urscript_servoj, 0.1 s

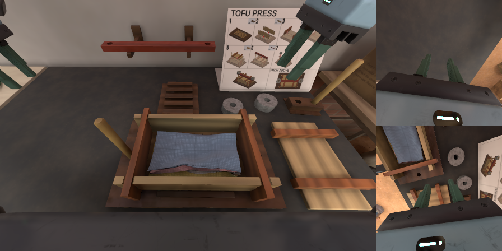R joints 144 47 -81 99 112 -103 -31, 502 -228 244, -1 14 -99, 100 -3 -1, 44. L joints 142 64 -83 93 99 -111 -60, 509 416 213, -1 -1 -100, -100 2 1, 40. Torso joints 267. Base. Head 0 55. Camera 228 0 407, 57 0 -82, 0 -100 0
servoj([2.5186, 0.8279, -1.4145, 1.7340, 1.9532, -1.8059, -0.5440]) # right
rq_move(153) # right
servoj([2.4741, 1.1182, -1.4454, 1.6190, 1.7347, -1.9452, -1.0456]) # left
rq_move(161) # left
set_torso([0.267])
set_base([0.000, 0.000, 0.0000])
set_head([-0.0009, 0.9592])

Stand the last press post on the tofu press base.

servoj([2.5087, 0.8804, -1.4205, 1.6508, 1.9019, -1.8598, -0.6839]) # right
servoj([2.4750, 1.1181, -1.4452, 1.6181, 1.7346, -1.9461, -1.0462]) # left
set_base([0.000, 0.000, -0.0001])
